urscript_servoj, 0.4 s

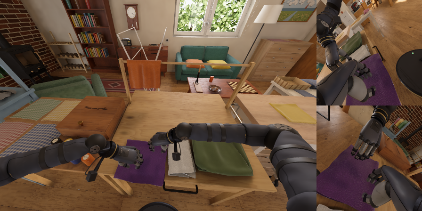R joints 70 37 -96 115 64 -42 6, 407 1 871, 1 3 -100, 23 97 3, 34, tips 15 24 124, 21 72 125, 4 75 125, -12 74 121, -27 76 109. L joints 48 63 -76 129 80 -49 -33, 327 129 870, 0 -3 -100, -1 100 -3, 29, tips 15 -28 123, 21 -70 124, 4 -74 125, -13 -74 122, -28 -76 109. Torso joints 719. Base. Head 0 41. Camera 134 0 1438, 75 0 -66, 0 -100 0
servoj([1.2165, 0.6424, -1.6772, 2.0030, 1.1092, -0.7374, 0.1047]) # right
rq_move(164) # right
set_thumb([0.015, 0.024, 0.124]) # right
set_index([0.021, 0.072, 0.125]) # right
set_middle([0.004, 0.075, 0.125]) # right
set_ring([-0.012, 0.074, 0.121]) # right
set_little([-0.027, 0.076, 0.109]) # right
servoj([0.8304, 1.0996, -1.3244, 2.2483, 1.3991, -0.8483, -0.5675]) # left
rq_move(178) # left
set_thumb([0.015, -0.028, 0.123]) # left
set_index([0.021, -0.070, 0.124]) # left
set_middle([0.004, -0.074, 0.125]) # left
set_ring([-0.013, -0.074, 0.122]) # left
set_little([-0.028, -0.076, 0.109]) # left
set_torso([0.719])
set_base([0.000, 0.000, 0.0000])
set_head([0.0000, 0.7221])

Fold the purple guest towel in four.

servoj([1.2361, 0.6417, -1.6876, 1.9021, 1.2642, -0.6956, -0.0879]) # right
rq_move(154) # right
set_thumb([0.015, 0.020, 0.124]) # right
set_index([0.021, 0.074, 0.125]) # right
set_middle([0.004, 0.073, 0.125]) # right
servoj([0.8478, 0.9117, -1.3625, 2.2219, 1.2824, -0.9107, -0.4584]) # left
rq_move(156) # left
set_thumb([0.015, -0.021, 0.125]) # left
set_index([0.021, -0.073, 0.125]) # left
set_middle([0.004, -0.073, 0.125]) # left
set_base([0.000, 0.000, -0.0001])
